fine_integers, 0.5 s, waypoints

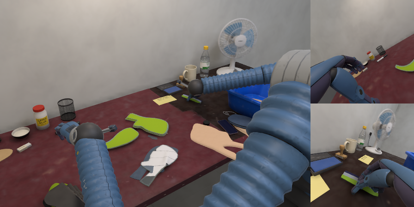R 894 -203 760, 53 -2 -85, 26 -95 19, 11, tips 16 23 144, 15 60 142, 6 37 77, -9 31 70. L 618 571 928, 44 -9 -89, -88 -23 -41, 92, tips 15 12 141, 23 -95 143, 6 -95 142, -10 -96 137. Camera -229 779 1550, 73 -48 -49, -56 -83 -2
89417,-20349,75978,28814,4575,8185,1079,1575,2270,14442,1477,6034,14183,606,3663,7659,-879,3144,7013,61812,57060,92783,-22279,17964,-6022,9195,1531,1229,14122,2269,-9452,14250,574,-9479,14216,-1026,-9555,13715

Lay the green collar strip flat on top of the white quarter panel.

89520,-20995,75675,28846,3877,8024,0,1470,2780,14442,1490,5105,14284,608,3462,8059,-884,3180,7006,61823,57050,92790,-22277,17963,-6026,9202,1528,1240,14119,2267,-9467,14250,554,-9467,14216,-1024,-9557,13711
